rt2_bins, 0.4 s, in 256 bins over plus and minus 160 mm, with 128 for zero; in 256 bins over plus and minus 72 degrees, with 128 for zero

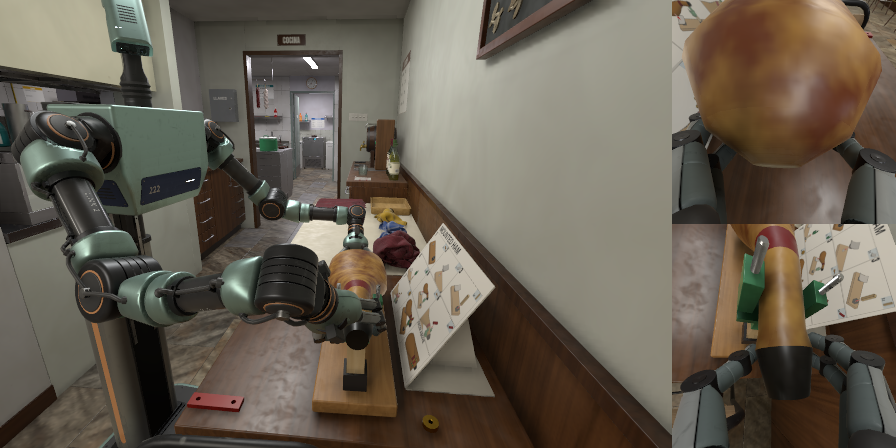R 669 -256 213, 29 64 -71, 87 12 48, 48, tips 0 -35 145, 12 32 146, -12 29 146. L 597 233 91, 12 -81 -57, -99 -15 0, 91, tips 0 54 147, 12 -73 146, -12 -37 146. Base. Camera 722 -727 556, -19 94 -30, 98 20 1

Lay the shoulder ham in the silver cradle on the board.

0 128 125 124 128 128 128 188 128 113 135 128 138 132 128 137 132 127 130 116 128 128 128 149 128 141 131 128 114 127 128 122 130 128 128 128
